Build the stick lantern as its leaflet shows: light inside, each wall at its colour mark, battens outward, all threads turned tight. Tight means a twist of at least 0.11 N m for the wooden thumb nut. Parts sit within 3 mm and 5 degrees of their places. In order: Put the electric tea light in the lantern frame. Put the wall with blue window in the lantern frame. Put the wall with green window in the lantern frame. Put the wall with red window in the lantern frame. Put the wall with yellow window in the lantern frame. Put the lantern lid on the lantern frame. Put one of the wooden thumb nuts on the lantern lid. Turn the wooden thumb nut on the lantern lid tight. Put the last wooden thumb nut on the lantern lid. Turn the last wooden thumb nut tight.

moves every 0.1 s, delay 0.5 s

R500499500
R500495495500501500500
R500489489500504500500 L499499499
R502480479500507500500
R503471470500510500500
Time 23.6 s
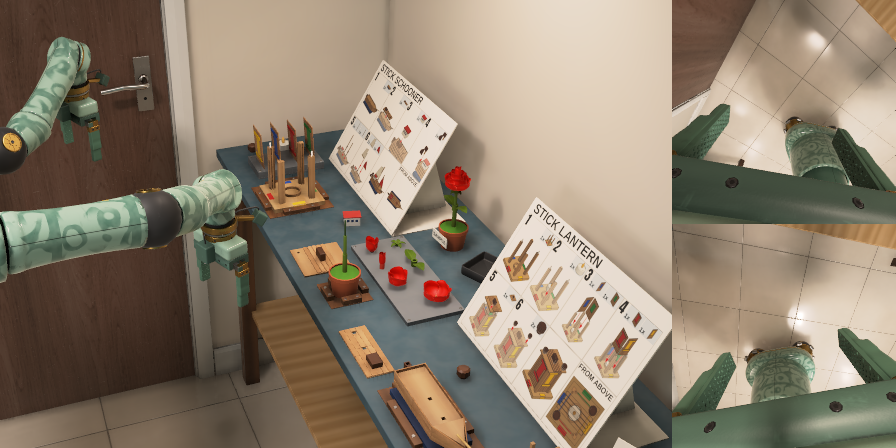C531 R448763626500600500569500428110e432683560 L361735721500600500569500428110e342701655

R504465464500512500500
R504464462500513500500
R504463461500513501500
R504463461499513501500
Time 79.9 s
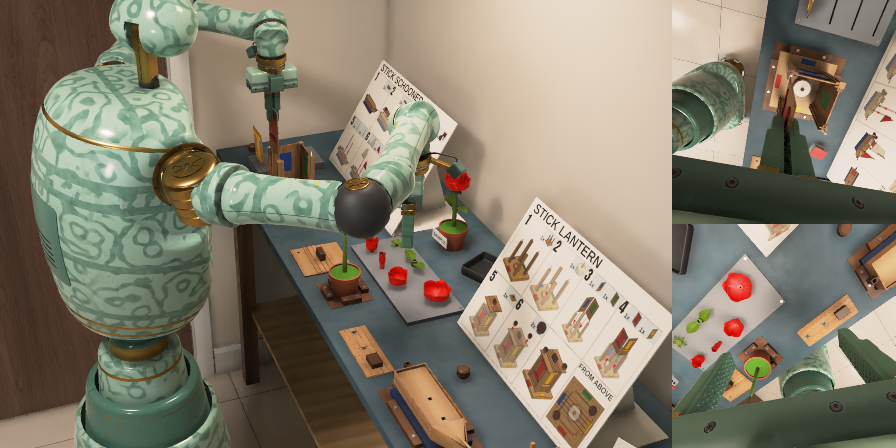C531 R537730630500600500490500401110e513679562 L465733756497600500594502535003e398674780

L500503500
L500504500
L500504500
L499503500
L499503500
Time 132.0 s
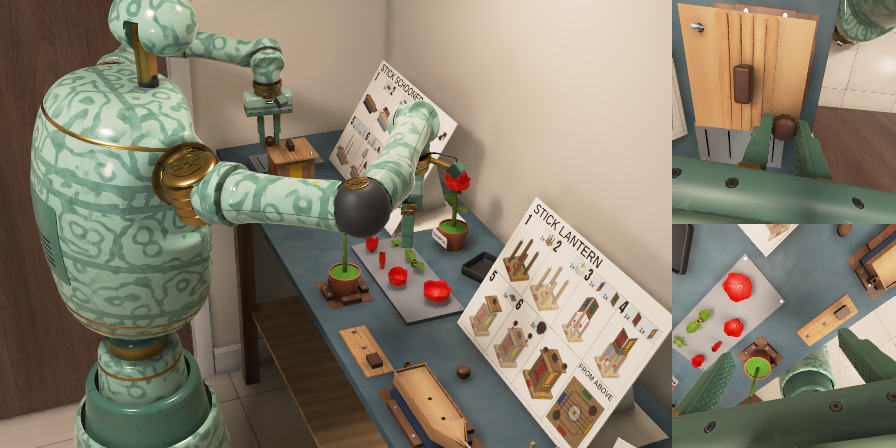C531 R537730630500600500490500401110e513678562 L461752766499600500402499480024e392689782

L500500500500556500500
L500500500500556501500
L499500500501555500500e502491499
L499500500501555500500
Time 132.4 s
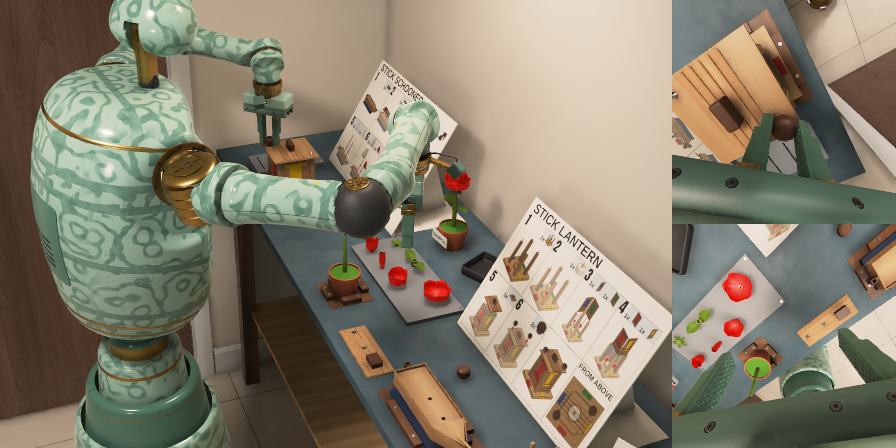C531 R537730630500600500490500401110e513679562 L461752766499600500418499557024e392687782

L499500500501555500500
L500500500501555501500
L500500500501556501500
L500500501500556500500
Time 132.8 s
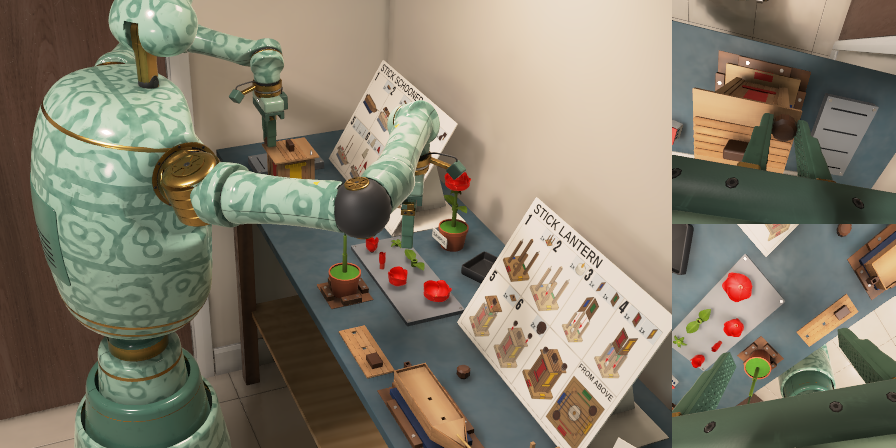C531 R537730630500600500490500401110e513679562 L462752765499600500485500599024e392685782

L500500501500555500500
L500500501500555500500
L500500500501555500500
L500500500501556500500e501491499
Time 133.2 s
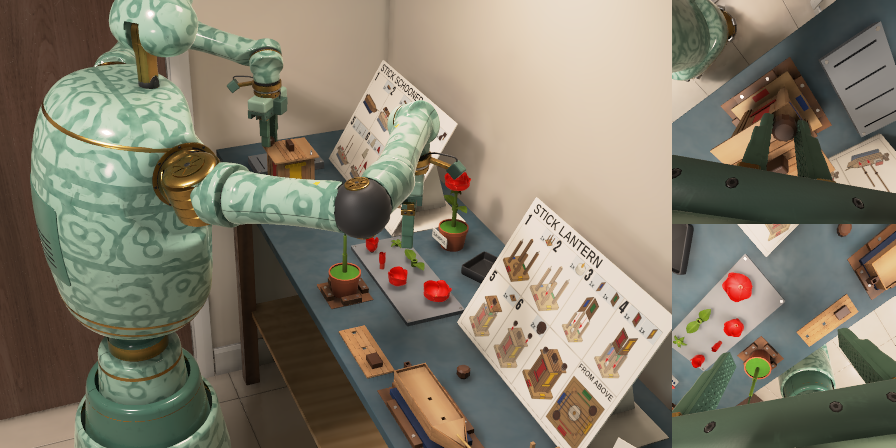C531 R537730630500600500490500401110e513679562 L461752765499600500562500579024e393682782

L500500501500556500500
L500500501500556500500
L500500500501555500500
L500500500501551500510
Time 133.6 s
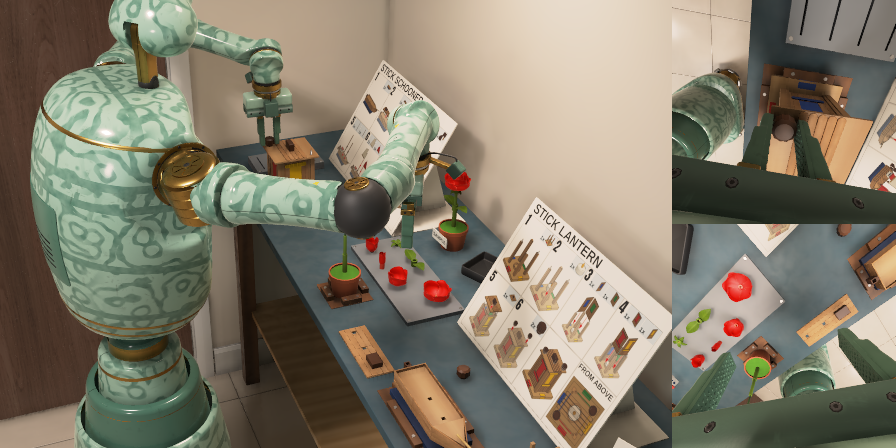C531 R537730630500600500490500401110e513679562 L461752765500600500600500509024e393681782

L500500500501533500500
L500499500
hold
L500499500500496500500
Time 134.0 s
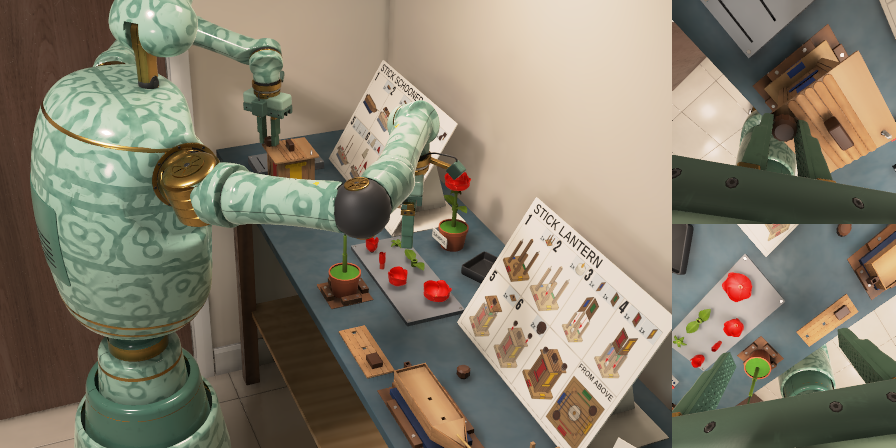C531 R537730630500600500490500401110e513679562 L461752765500600499574500433024e393678781

L500500500500478500500
L499500500500458500500
L499500500499447500500
L500500500499446499500
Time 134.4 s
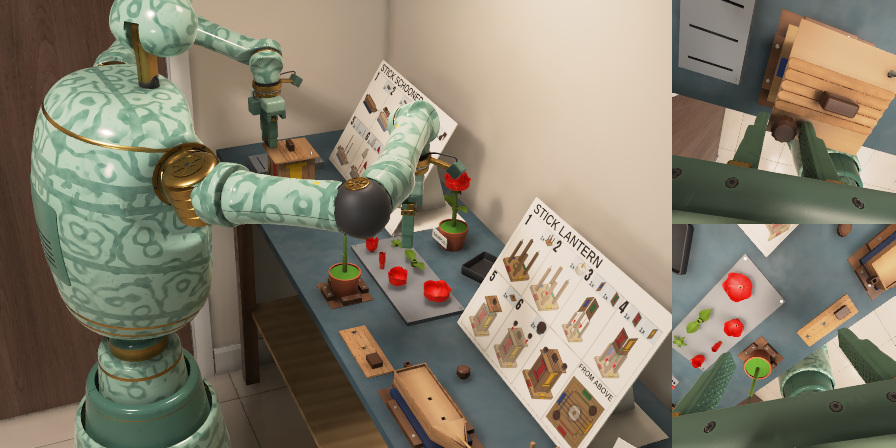C531 R537730630500600500490500401110e513679562 L461752766500600500542500409034e393677781

L500500500500446500500
L500499499500446500500e501500500
L499499499500446499500
L499499500500446499500
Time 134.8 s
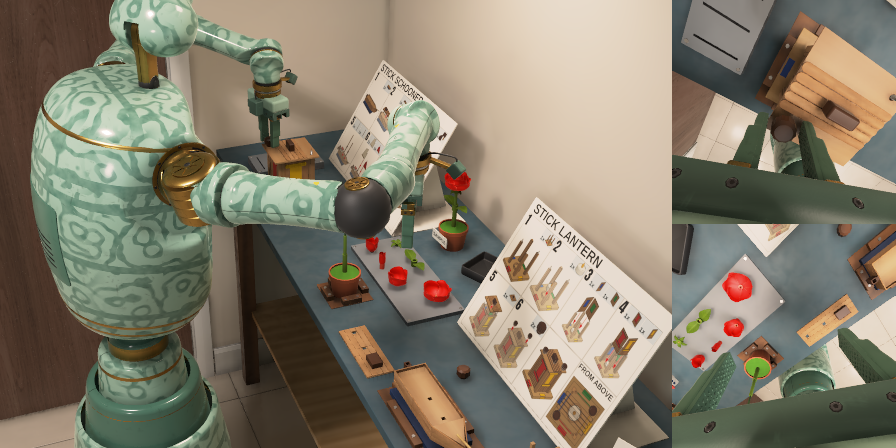C531 R537730630500600500490500401110e513679562 L461752766499600500575500434034e393679781

L499500500499446500500
L500500500499446500500
L500500500500445500500
L499500500500445500500
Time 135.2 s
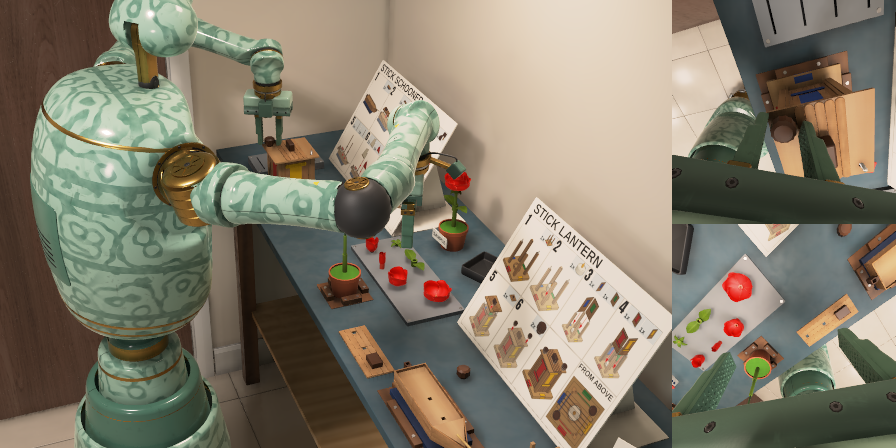C531 R537730630500600500490500401110e513679562 L462752765500600500598500518034e393680781

L499499500500446499500
L499499500500446499500
L500499499500446500500
L500500500500446500500e501501500
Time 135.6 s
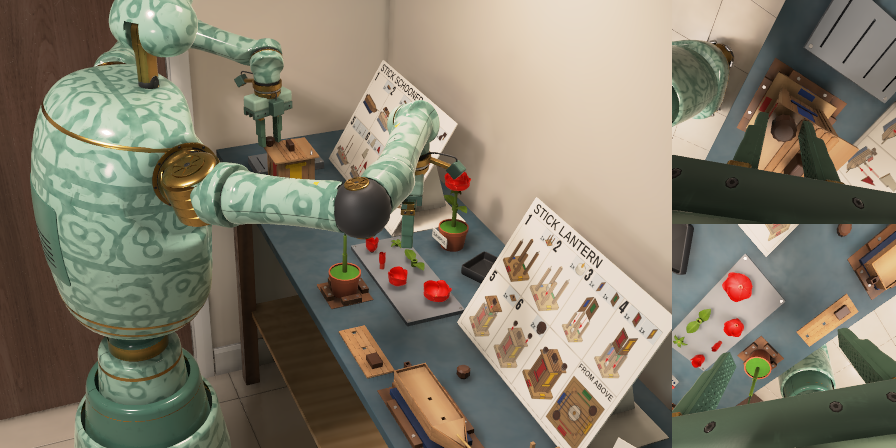C531 R537730630500600500490500401110e513679562 L462752766499600500563501577034e393683782

L500500500500446500500
L500500499500446500500
L499500499500446500500
L499499500500446499500
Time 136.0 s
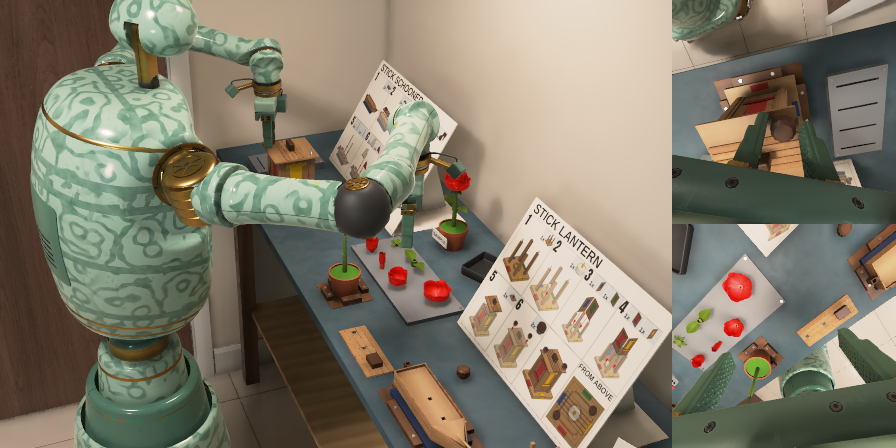C531 R537730630500600500490500401110e513679562 L461752766500600500489500599034e392686782

L499499500500446499500
L499500500500449500500
L500500500500468500500
L500500500500488500500
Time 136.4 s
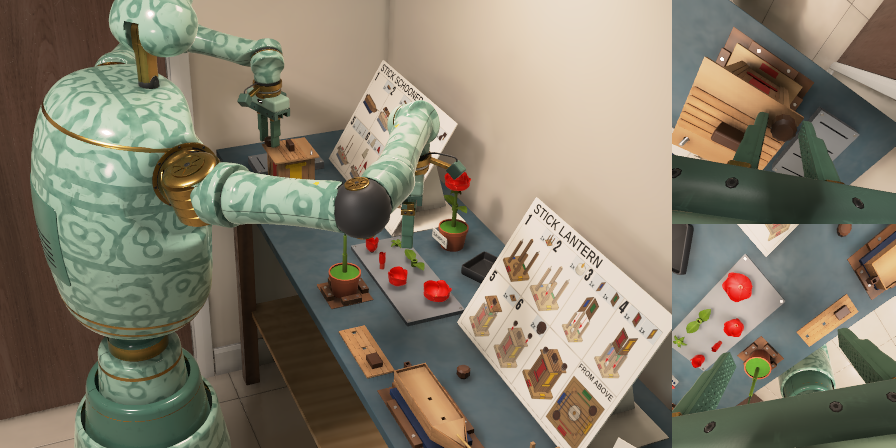C531 R537730630500600500490500401110e513679562 L461752766499600500415499553034e392687782

hold
L500500500500500500466
hold
hold
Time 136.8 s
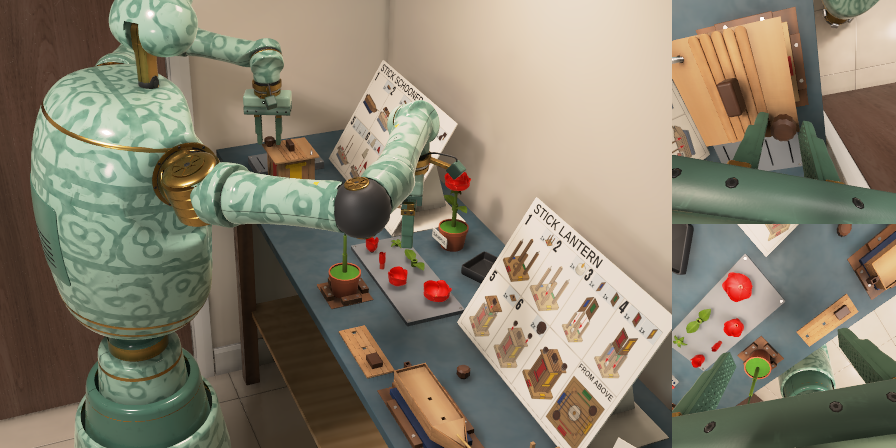C531 R537730630500600500490500401110e513679562 L461752766499600500400499491034e392690782

L499499499
hold
hold
hold
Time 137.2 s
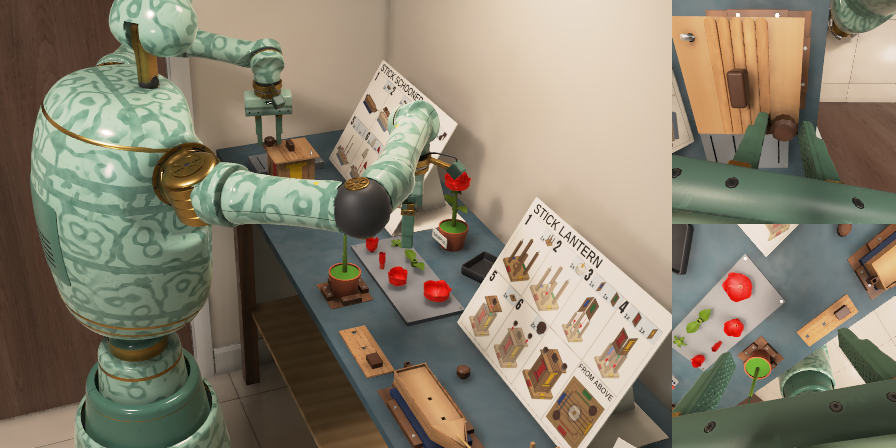C531 R537730630500600500490500401110e513679562 L461752766499600500401499486024e392690782

L500499500500523500500
L500499500500545500500
L500499500500554501500e500490500
L499499500500554501500
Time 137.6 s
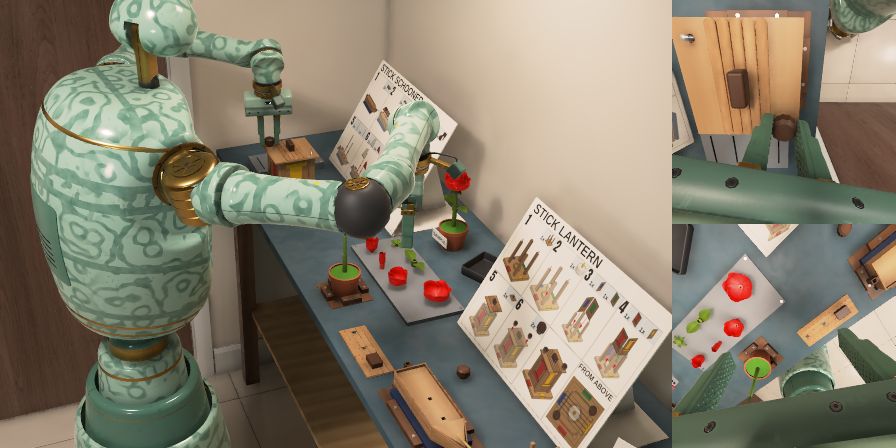C531 R537730630500600500490500401110e513679562 L461752766499600500401499487024e392690782

L499499500500554501500
L499499500500554500500
L499499500500554500500
L500499500501554500500
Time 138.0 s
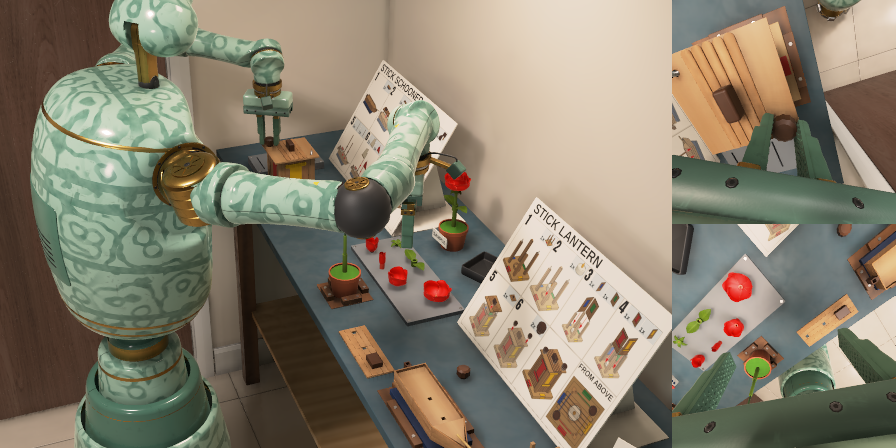C531 R537730630500600500490500401110e513679562 L461752766499600500407499538024e392688782

L500499500501554501500
L499499500501554501500
L499499500500554500500
L499499500500554500500e501492499
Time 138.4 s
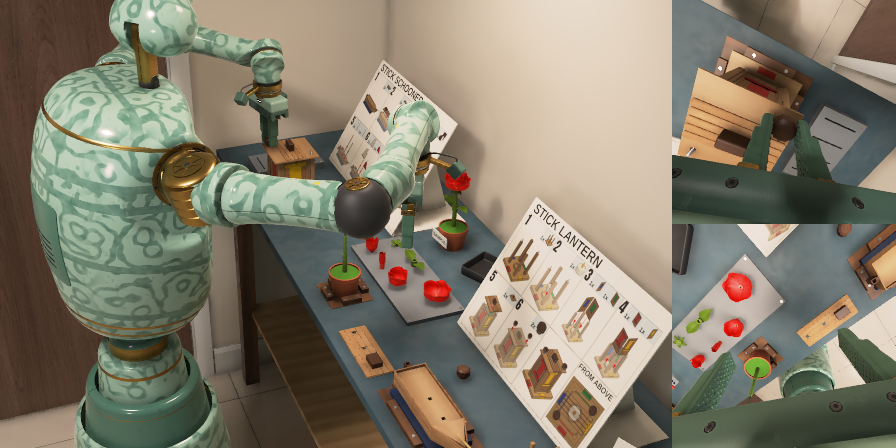C531 R537730630500600500490500401110e513679562 L461752766499600499463500593024e392686782

L500499500500554500500
L500499500501554500500
L500499500501554501500
L500499501500552501500
